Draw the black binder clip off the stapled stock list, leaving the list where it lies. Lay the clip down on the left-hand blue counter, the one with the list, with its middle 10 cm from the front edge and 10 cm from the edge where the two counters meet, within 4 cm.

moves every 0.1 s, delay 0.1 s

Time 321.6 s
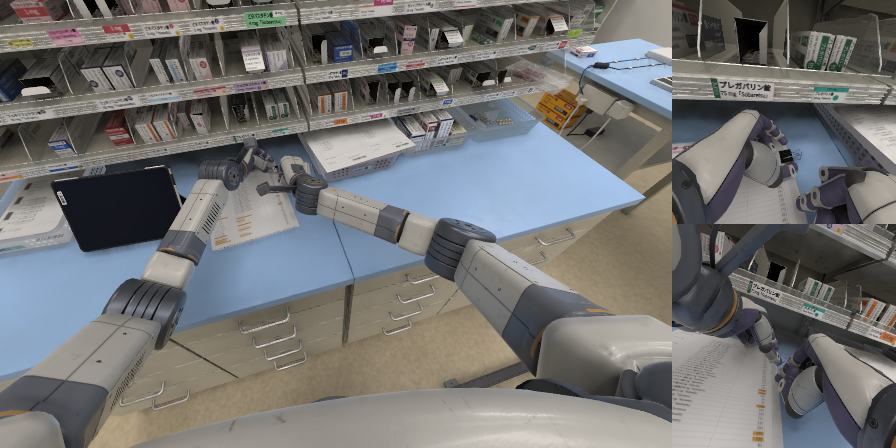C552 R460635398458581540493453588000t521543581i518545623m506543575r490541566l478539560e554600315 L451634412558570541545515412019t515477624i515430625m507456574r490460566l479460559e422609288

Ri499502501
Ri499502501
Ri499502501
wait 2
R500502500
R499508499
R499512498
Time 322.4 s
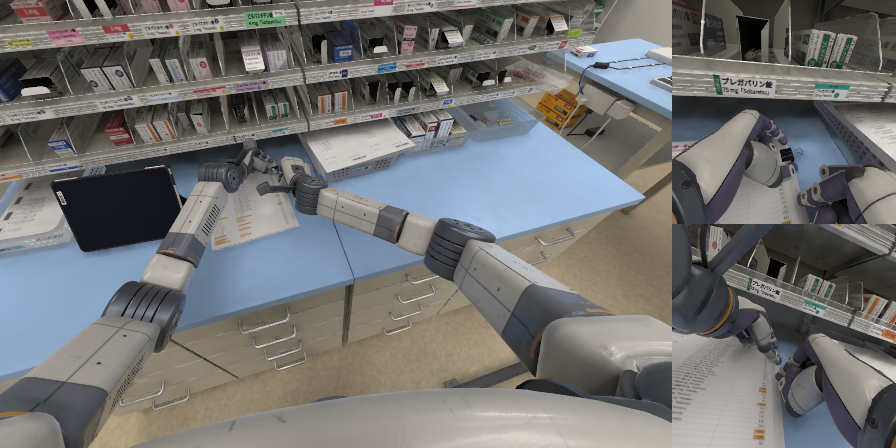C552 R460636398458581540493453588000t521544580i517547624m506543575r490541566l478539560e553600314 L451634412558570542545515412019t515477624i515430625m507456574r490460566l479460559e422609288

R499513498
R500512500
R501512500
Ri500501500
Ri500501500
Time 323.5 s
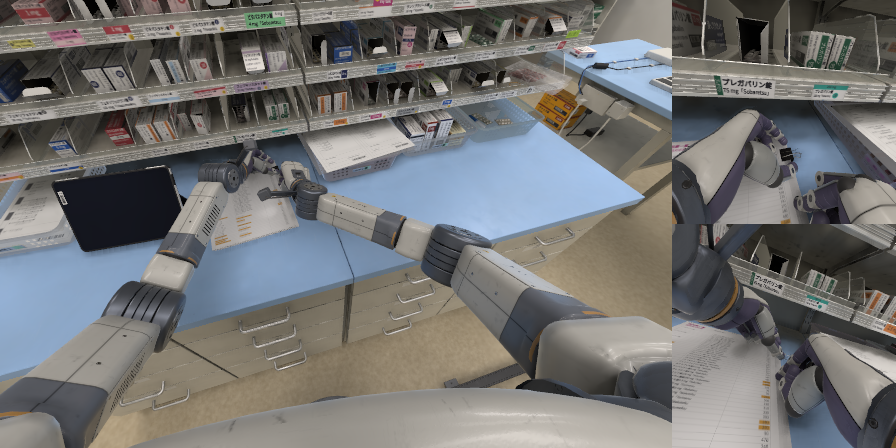C552 R459639398457581541493452587000t521544580i518548624m506543575r490541566l478539560e552603314 L451634413558570541545515412016t515475624i515432625m507456574r490460566l479460559e422609290

Ri499502500 L508506514496500500500t500496500i500504500
L507508513495500499500t500497500i500504500
L503510509495499499500t500497500i500504500
L501511505496499500500t499497500i500504500
L500510503t499497500i500504500
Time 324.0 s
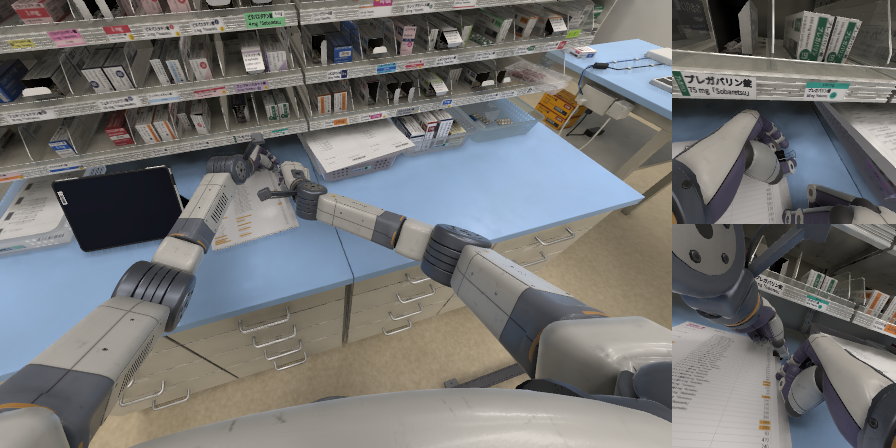C552 R459639398457580541493452587000t521544580i517548624m506543575r490541566l478539560e552603313 L454637417558572537546508411009t516470624i515437625m507456574r490460566l479460559e426603295

L500506502499500500500t500501500i500501500
Ri499502501 Lt501488496i502513495m500500499r500500499
Lt502472488i505528487m500500497r500500497l500500498
Ri499503500 Lt505459478i509539476
Lt504464480i507533479m500500497r500500497l501500497
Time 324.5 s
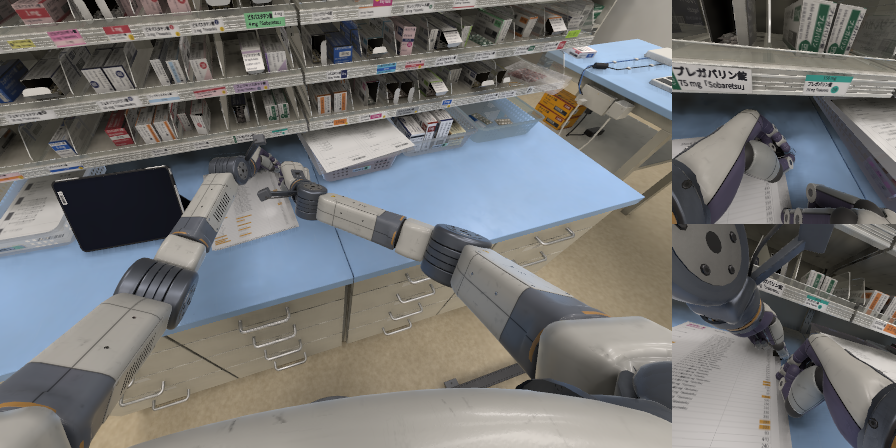C552 R459638398457580541493452587000t521544580i517549625m506543575r490541566l478539560e552603314 L454638417558573536546508411000t517463622i517446623m507456573r490460564l479460558e427603296

Ri499502500 Lt504467482i506528482m500500497r500500497
Lt504470483m500500497l501499498
Lm500500497r500500497l500500498
L500506503t503475487i506525485
L501504503500500501500t501484494i503515493m500500501r500500501l501500501
L502502502501500501500t499500501i500499501m500501504l500500502
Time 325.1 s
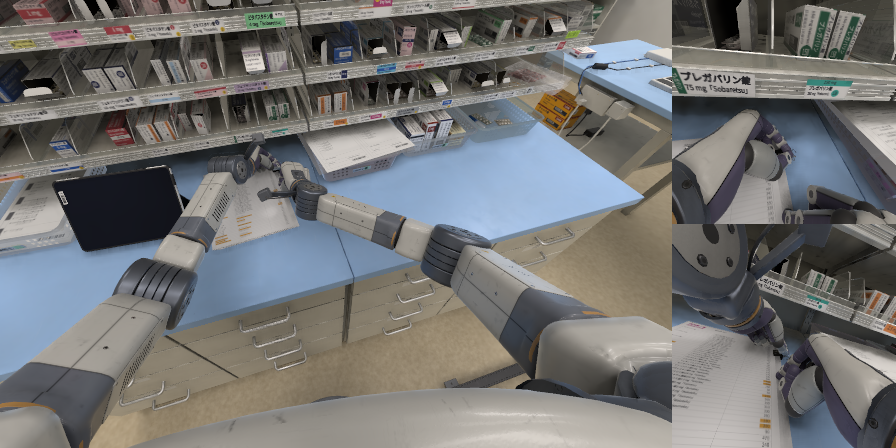C552 R459639398457580541493452587000t521544580i517549625m506543575r490541566l478539560e552603314 L454637417558573536546508411000t517458621i517449622m507456568r490460560l479460554e427603296

Ri499503500 L502503502502500501500t498508503i498491503r500499505
Lt498509503i498491503m499501504l500500502
L501505502i499493502m499500502l500500502
Ri499504501 L501506502t499507502m500500502r500500502
L500505502i500499500m500499501l500500502
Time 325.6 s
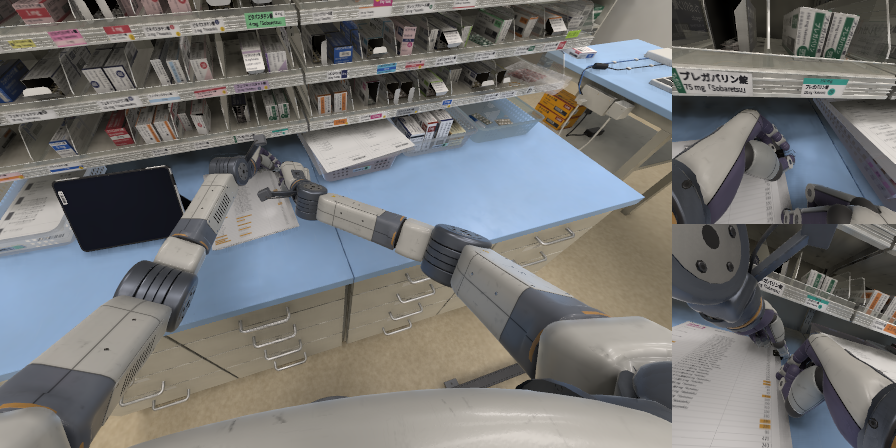C552 R459639398457580541493452587000t521544580i517549625m506543575r490541566l478539560e552603314 L454637417557573538546510412002t515466624i516440625m506457573r490459565l479460557e427604295

Ri499505501
Ri499505501 Lt499502500
R501511502i499505501 Ll500501501
Ri499506501 Lt498502500
Lt498501500
Lt498498500i500503500
Ri499506501 L500503502t499495500i500504500
Ri499507501 Li500505500
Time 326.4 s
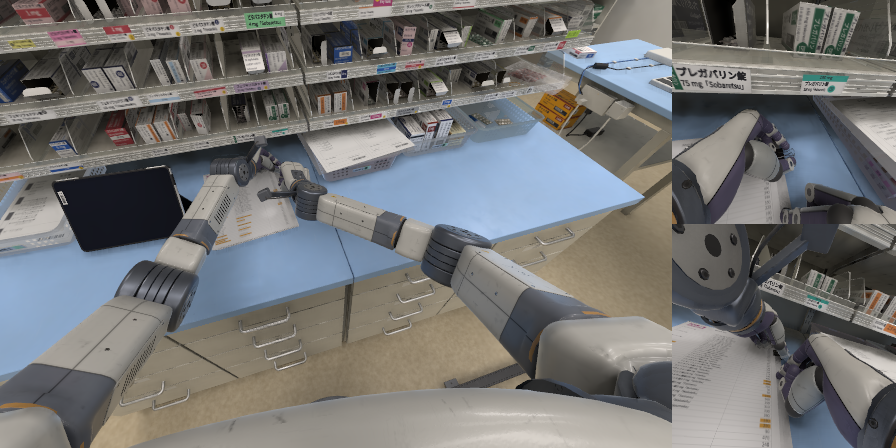C552 R459639398457581541493452587000t521544580i517549625m506543575r490541566l478539560e552603314 L455638417557573538546510412004t516467625i516441625m506456574r490460566l478461560e427604296

Lt499494500i500505500
Lt500495498i501505498
Lt501479492i504520491m500500498r500500498l501499498
Ri498507501 Lt504466483i507532482m500500497r500500497
Lt503470485i505529484m500500497l501500497
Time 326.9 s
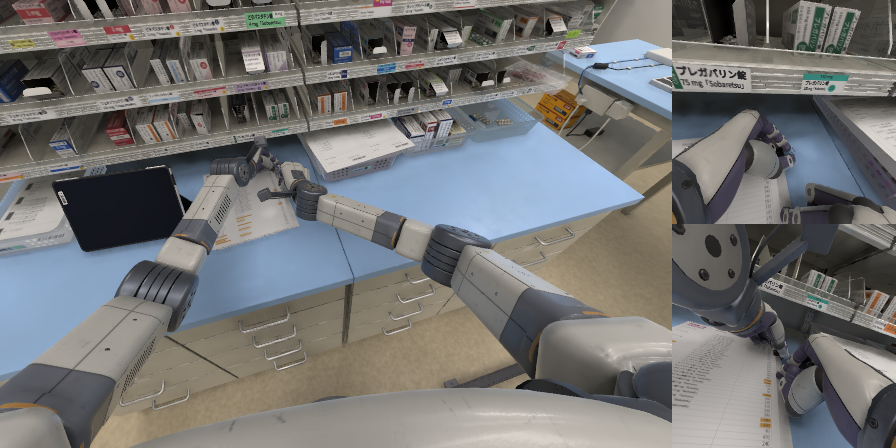C552 R459639398457581541493452587000t521544580i517550625m506543575r490541566l478539560e552603314 L454638417557573538546510412000t516463624i519445625m506456573r490459564l479460558e428604295

Lt503468483i503529483m500500497r500500497l500500497
Lt503477488i504521488m500500497r500500497
Lt502482492i503517491m500500497l500500498
Lt500498500i500501500m500500504r500500504l500500503
Lt500497500m500501504r499500503l500500503
Lm500500502l500500502
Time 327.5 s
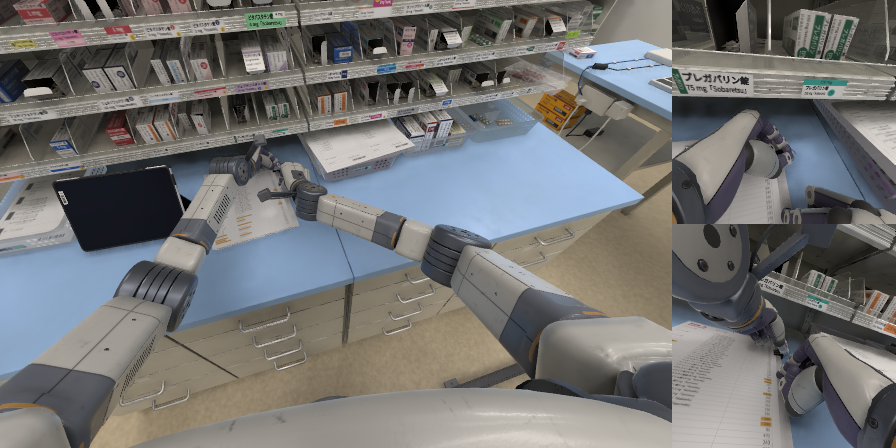C551 R459639398457581541493452587000t521544580i517551625m506543575r490541566l478539560e552603314 L454637417557572538546511412000t516460623i517449624m506456572r490460564l479461558e427604296

L501508503t500495499i500503499r500500499
Lt500494498i500504498m500500498l500500499
Lt501492497i501505498r500499498l500500498
Ri499505501 Lt500491497i501506498
L501508503500500501500t500492497m500500499
L503509504t500498499i500501499m500500501r500500501l501500501
L504509504500500501500t500505501i499493501m500500502r500501503
L504510504t499509501i498490501l501501503
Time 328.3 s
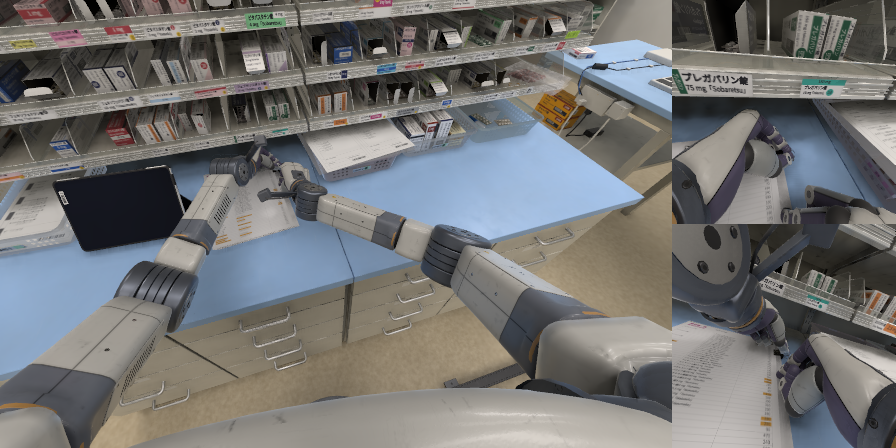C551 R459639398457581541493452587000t521544580i517551625m506543575r490541566l478539560e552603314 L455637418557572539546512412000t516459623i517449624m506456570r490459562l478460556e428604296

Lt499509502i499491502m500500502r500500502l500500502
L503511504t498509501i499495501m500500502r500500502l500500502
Lr500500501
Ri499505501 L501508502t498505501
L500508502t498506501
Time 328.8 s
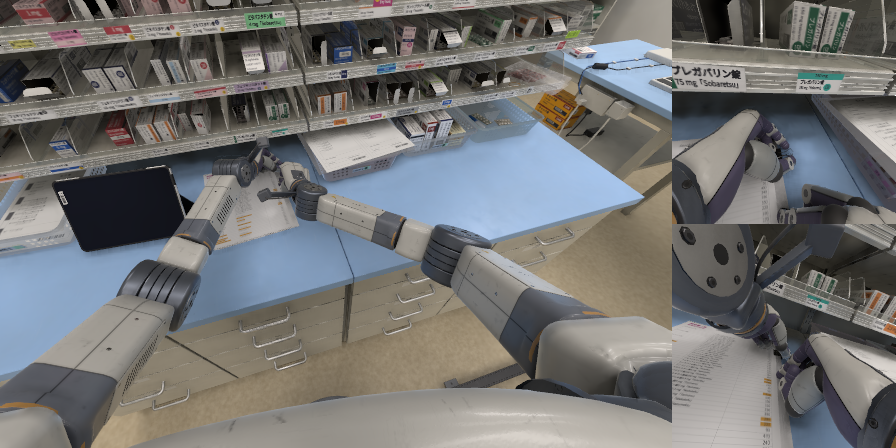C552 R459639398457581541493452587000t521544580i517551625m506543575r490541566l478539560e552603314 L455638418557573539545512412004t516466624i515439625m506456574r490460566l479461560e428603296

Lt497506502
hold
L501508502
Lt496506501
Lt496505501i500503500
Lt498503500i501505500
Lt498502500
Li500505500
Lt498498500i500505499
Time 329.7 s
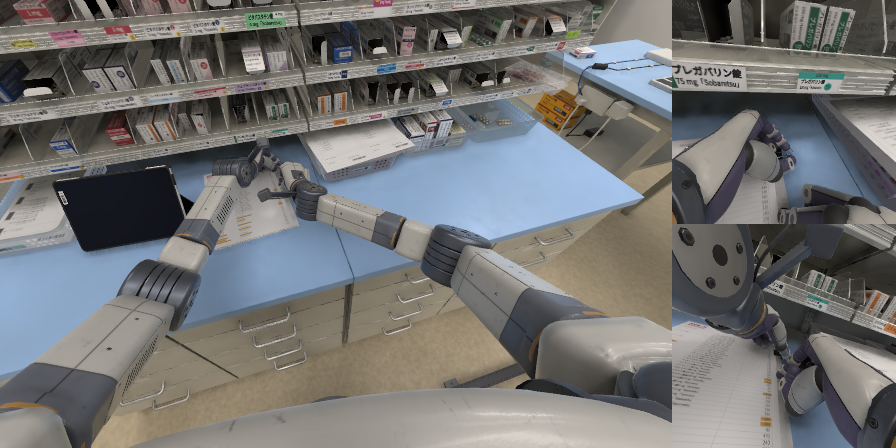C551 R459639398457581541493452587000t521544580i517551625m506543575r490541566l478539560e552603314 L455638418557572539545512412003t517467624i516442626m506456574r490460566l479461560e428603296

Lt499491498i502511496m500500497r500500497l500500498
Lt499485496i503516493
Lt499485495i503516493m500500497r500500497l501500497
L501508503t498485495i503517493m500500497r500500497l501499497
L502508503m500500497r500500497
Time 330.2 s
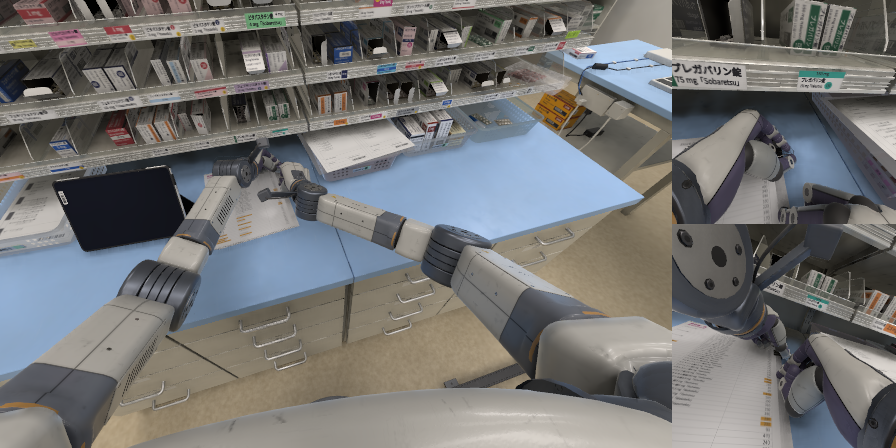C551 R459639398457581541493452587000t521544580i517551625m506543575r490541566l478539560e552603314 L455638418557573539545512412000t518464623i516444625m506456571r490460563l479461557e429604296

Ri499504500 L502508503m500500497r500500497l500500498
L502508503m500500497r500500497l500500498
L503509503
Ri499503500 Lt497488496m500500497r500499497l500499498
hold
Lm500500497l500499498
L502508503
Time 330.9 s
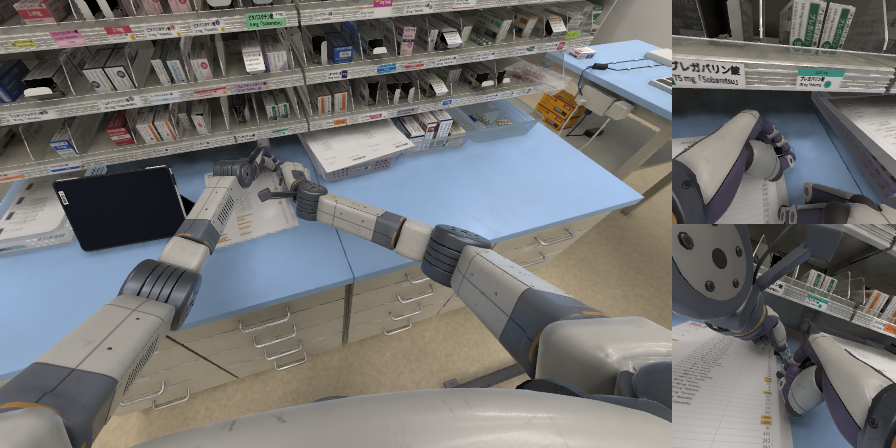C551 R460639398457581541493452587000t521544580i517552626m506543575r490541566l478539560e552603314 L456639418557572539545512412000t518463623i516443625m507456565r490459557l478459552e429603296

Lm500499498r499499499
R500513502i499502500 Lt497483494i504523490l500499499
R501517501 L502508504t498481493i505525488r500499499
R502522501 Lr500498499
R502527501 L503508505t497482493
R503532501i500499499 L503508506
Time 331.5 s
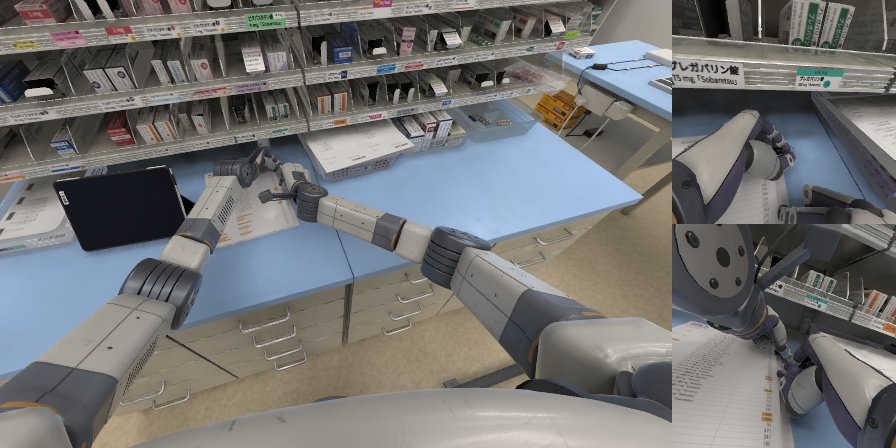C551 R459639398456580542493451587000t521544580i516553626m506543575r490541566l478539560e552604314 L456639418557573539545512412000t518461623i516444625m507455563r490457556l478458551e429603297

R503535501 L504508507
R503537503i500498499 L505508507
R503537504 L506508508
R503538505 L507508508
Ri500495498 L507508509
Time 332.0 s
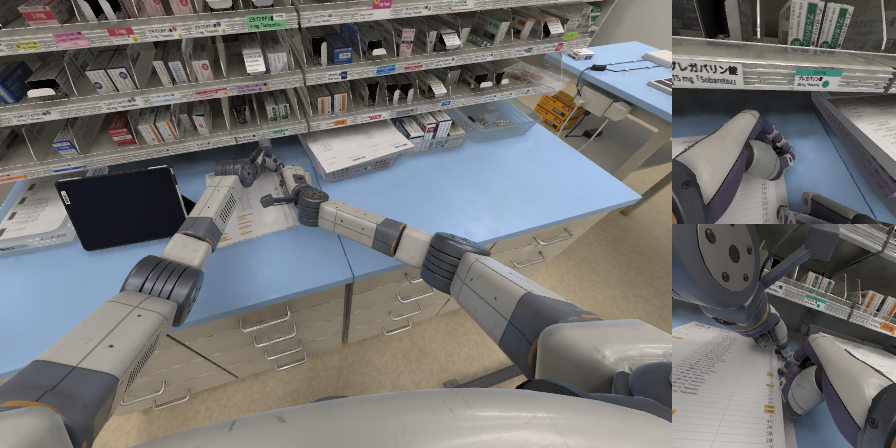C551 R460640398455578544493448585000t521544580i516558627m506543575r490541566l478539560e552606313 L456639420556573539546512412000t518461622i516443625m507455563r490457556l478458551e430602299

Ri500493498 L508508509
hold
Ri501491497
Ri501490497
R503537505i501489497 Lt498484494i505526487
Ri502488496
Ri502487496
Ri502486496 L508507509
Ri502485495 L509505509
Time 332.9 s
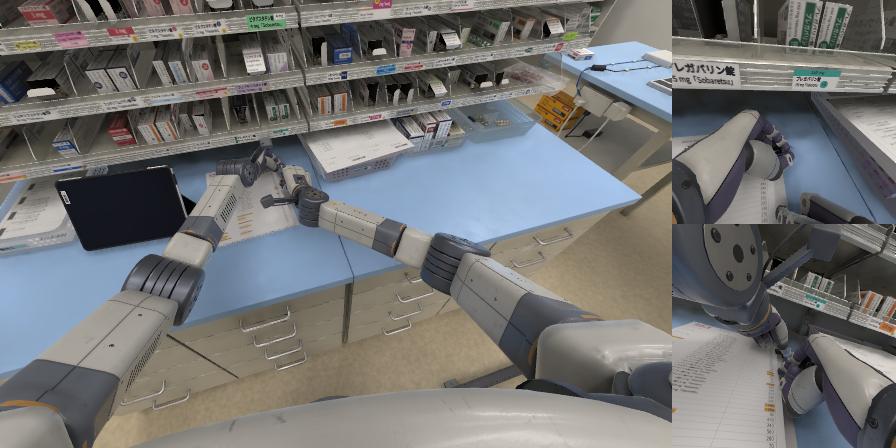C551 R460640398456578544493448585000t521544580i516558627m506543575r490541566l478539560e552606313 L456639420556573539546512412000t517460622i516443626m507455563r490457556l478458551e430602299

L510504509
Ri502484494 L510503509
Ri502483494 L510503509
Ri503482494 Lt499485495i505528487
Ri503481493
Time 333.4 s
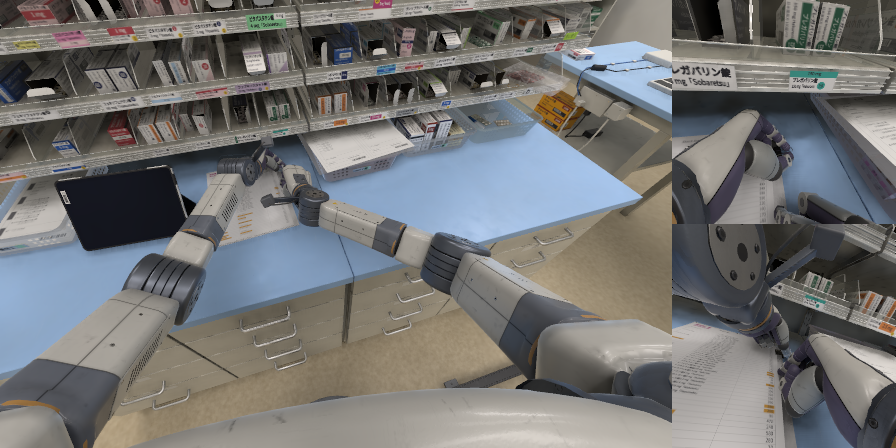C551 R460640398456578544494448585000t521544580i516557627m506543575r490541566l478539560e552606313 L457638420556573539546511412000t516460622i516442626m507455563r490457556l478458551e431602299

Ri503481493 L508504508501501500500
Ri503480492 Lt502482492i505526487
Ri504479492
L508503509t501486494i504523490
Ri504476491 Lt501490496i504521492
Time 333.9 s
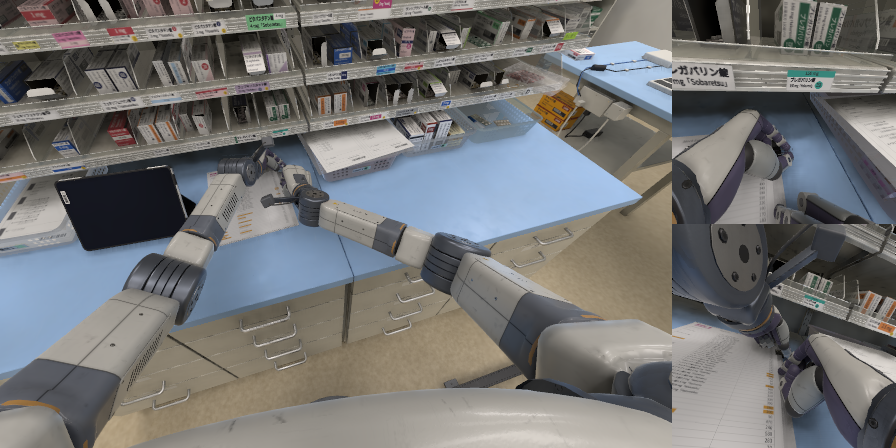C551 R460640398456578545494448585000t521544580i515559627m506543575r490541566l478539560e552606313 L457639420556574539546512412000t516459622i516441626m507455563r490457556l478458551e431602299

Ri505475490 L508501509t500492498i503519493
Ri504474490 L509501509t500493498i501518493
Ri502472489 L509501509t501494498i501518493
Ri505471489 L508502508i503516494
Ri506470488 L508502508t503494498
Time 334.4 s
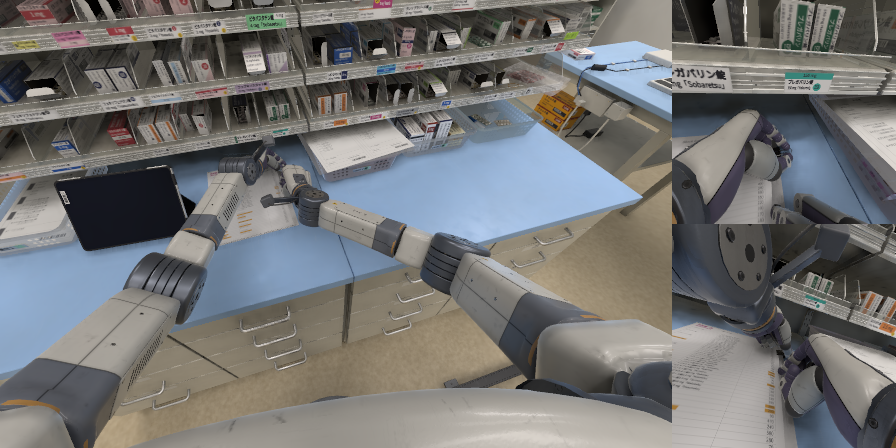C551 R460640398456578545493448585000t521544580i516559627m506543575r490541566l478539560e552606313 L458638420556573539546512412000t514461622i516441626m507455563r490457556l478458551e431601300

Li502515495
Ri506469487 Lt504493499
Ri507468486
Ri507467485 L507503507
Ri508466484 Lt505493498
R503538501i508466485 L507504507502501500500i502515495
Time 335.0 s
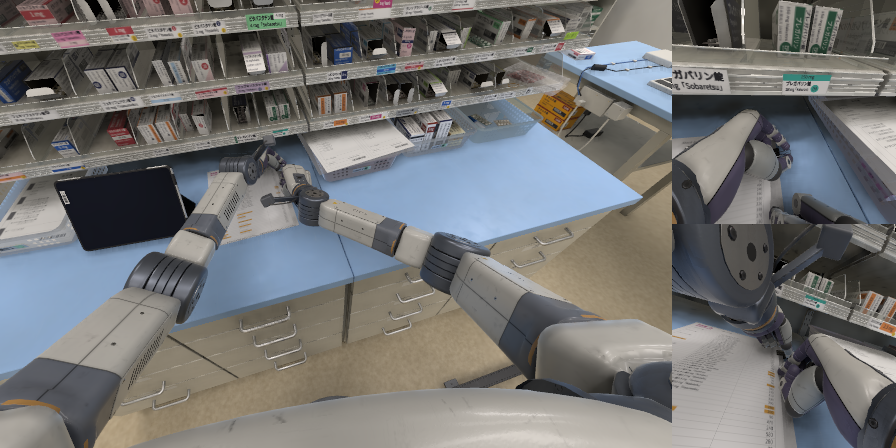C551 R460640399455578544493448585000t521544580i516557627m506543575r490541566l478539560e552606313 L458638420556573539546512412000t513462623i515440626m507455563r490457556l478458551e432601300

R503539501i508466484 L507504506505501502500
R503540501 L508504506508500503500
R503541500i508466483 L508505506508500504500
R503542500 L509505506507501503500
L509505507505501502500
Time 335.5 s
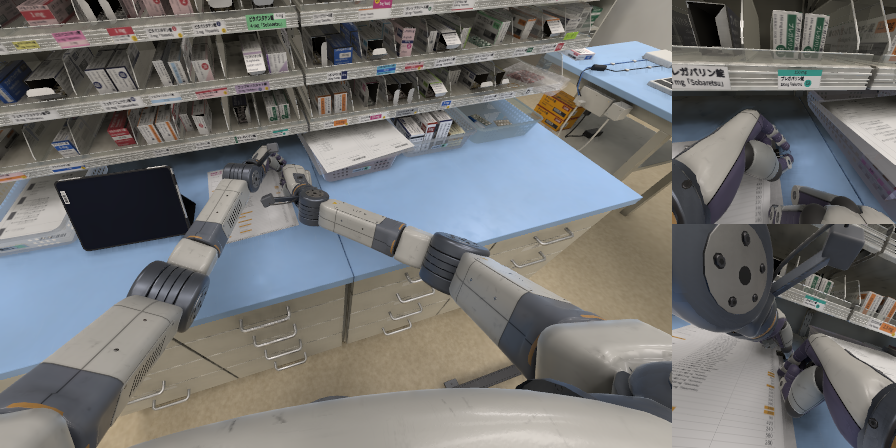C551 R460640399455577545493447585000t521544580i516557627m506543575r490541566l478539560e552606313 L458638420551572547544525414000t514463623i515440626m507455563r490457556l478458551e432605297

Ri508466484 L509505507
L503507507501500500500t500497499i501506498
R504542501 L500508506t499499500i501503499m500500501r500501502l501501501
Lm500501502l501501502
R504542501i508466484 Lm500501503r500501503
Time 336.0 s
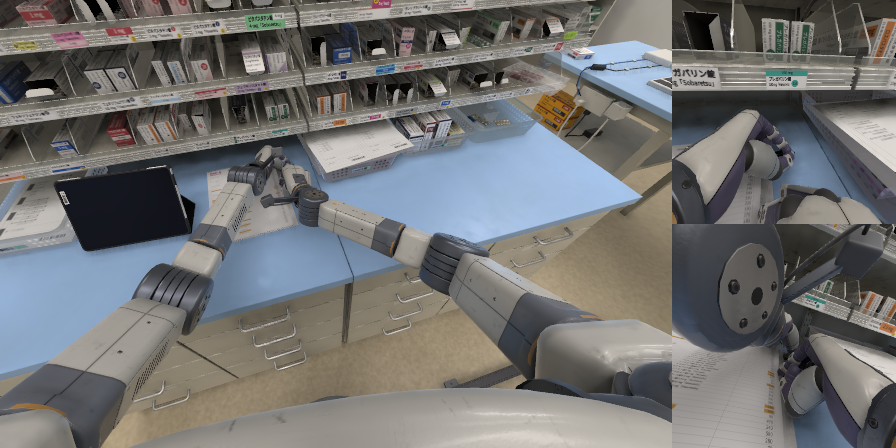C551 R459640399455577545493447585000t521544580i516557627m506543575r490541566l478539560e551606313 L461637421551570549544528415000t517461623i517448624m507455564r490458557l478459552e433606297

Ri508465484 Ll500501502
Ri508466484 Lm500500502
R503539502 L499507506497500499500i500502500
R502533503i508465484 L500506507494500498500t500499500i500501500m500500499r500500499l500499499
R501527505 L500505507492500497500t500502500i500498500
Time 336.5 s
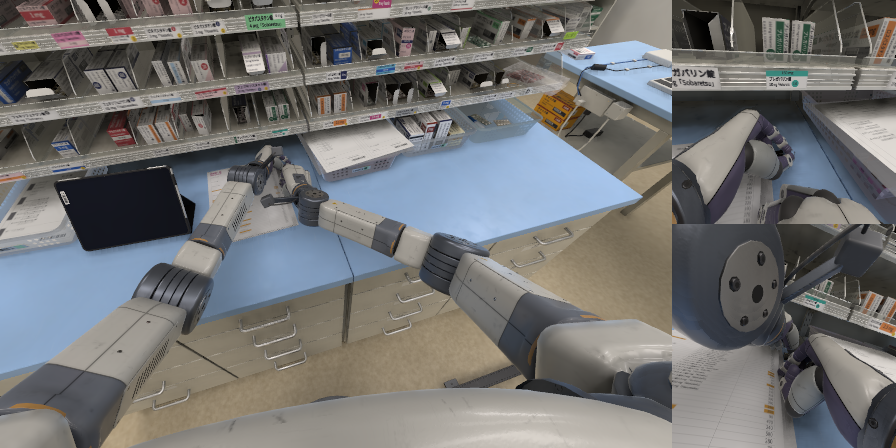C551 R460639399455578544493448585000t521544580i516556627m506543575r490541566l478539560e551606313 L461637421552571547544525414000t516461623i517448625m507456566r490458559l478459553e433605297

R500522505i508467484e496495504 L500505507491500496500t500504500i500496500
R499518503i508467483 L500505506490500495500
R498514502 L500505505490500495500
R498511501i508470483 L500505503491499495500
R498508501 L500505502492499496500i499496501
